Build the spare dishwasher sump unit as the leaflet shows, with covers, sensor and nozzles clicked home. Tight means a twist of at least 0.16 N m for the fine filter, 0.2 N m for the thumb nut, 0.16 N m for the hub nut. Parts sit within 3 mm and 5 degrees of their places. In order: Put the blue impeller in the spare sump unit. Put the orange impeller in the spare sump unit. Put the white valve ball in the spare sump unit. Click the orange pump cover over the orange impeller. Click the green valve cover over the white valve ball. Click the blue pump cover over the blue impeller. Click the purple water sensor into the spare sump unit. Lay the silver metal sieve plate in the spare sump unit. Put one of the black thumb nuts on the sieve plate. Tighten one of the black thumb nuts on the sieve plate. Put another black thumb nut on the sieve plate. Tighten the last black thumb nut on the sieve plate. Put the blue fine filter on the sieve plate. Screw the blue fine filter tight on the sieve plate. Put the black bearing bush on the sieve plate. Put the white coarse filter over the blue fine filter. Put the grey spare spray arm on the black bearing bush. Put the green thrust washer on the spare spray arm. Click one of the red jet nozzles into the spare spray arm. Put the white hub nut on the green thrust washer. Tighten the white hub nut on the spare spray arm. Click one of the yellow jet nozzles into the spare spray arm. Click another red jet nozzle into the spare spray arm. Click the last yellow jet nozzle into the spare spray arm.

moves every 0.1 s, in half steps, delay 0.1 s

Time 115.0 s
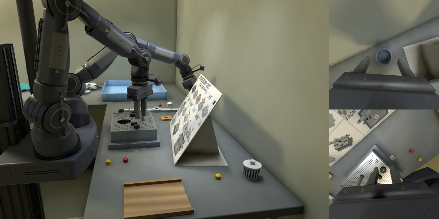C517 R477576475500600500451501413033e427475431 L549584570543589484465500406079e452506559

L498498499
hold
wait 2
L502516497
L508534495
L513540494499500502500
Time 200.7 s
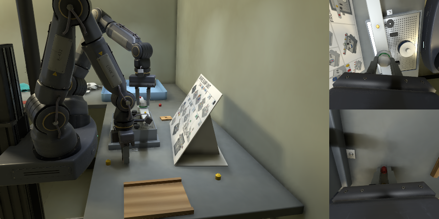C517 R466608443500600500534500406017e436478427 L477572505500600499405500530034e423483554

L499498502501614498500
L499498502500614500500
L499498502500616500500
L499498502500614500500
L499498502500616500500
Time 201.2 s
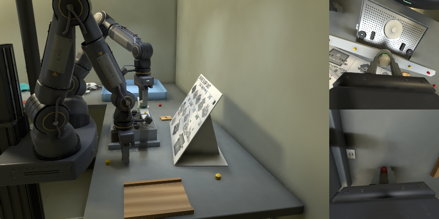C517 R466608443500600500534500406017e436478427 L478572505500600500478500598034e427486559

L497498501500610500500
L497498501500596500500
L497498501500580500500
L497498501500562500500
L497500501500542500504
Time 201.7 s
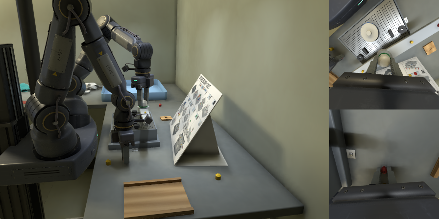C517 R466608443500600500534500406017e436478428 L477572505500600500558500582036e430489563

hold
L499500502500508500500
hold
hold
hold
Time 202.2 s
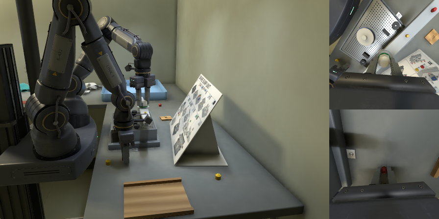C517 R466608443500600500534500406017e436478428 L477572505500600500568500573035e430490563

hold
R499470502 L499500502500502500510
R499438502 L499500502500502500509
R504408505 L497498498
R510394511500504500500
R523386527500506500500 L498498499
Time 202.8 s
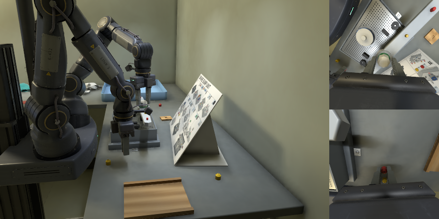C517 R467591444500600500533500406017e421476415 L477572505500600500568500573045e430490563

R535394542500510500500 L499492502
R550408556499514502500 L499468502500498500500
R559422567500516500500 L500444512500492500500e482494510
R560446570500516500500 L505450548500470500500e464490522
R553468562500516500500 L511472593500444500494
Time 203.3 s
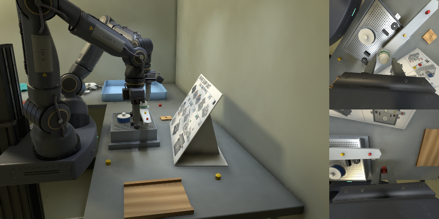C517 R480569459500600500521500402017e422475419 L478564509500600500561500579044e426488566

R530498538 L515504617500430500500
R510518514 L514524619500428500500
R500518500 L516536620502426501500
L516536615502428501500
L516536620501426498500
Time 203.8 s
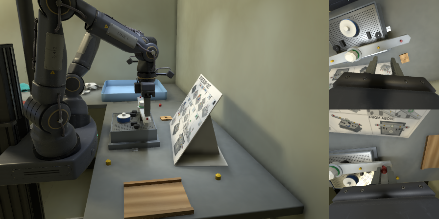C517 R484570464500600500517500401017e426475425 L482568537499600499507501600038e415487572

L516536622501426498500
L517536621501426498500
R498500499 L517536621502426501500
L517536618502428501500
L515536617501428498500
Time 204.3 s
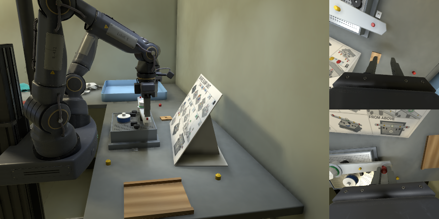C517 R484570464500600500517500402017e426475425 L487578570500600499442500581038e416490577

L515534617501428498500
L516536620501426498500
L518536616500428500500
L517536621502426501500
L516536615502430501500
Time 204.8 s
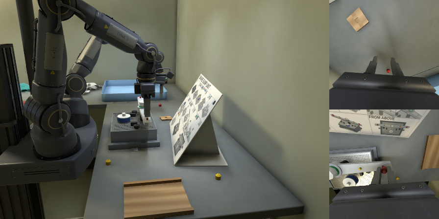C517 R484571464500600500517500402017e426475425 L492588602500600499404500527038e423500584

L515534602503436499500
L511534576501452498500
L507530545501472498500
L501516517501488498500
L500504504
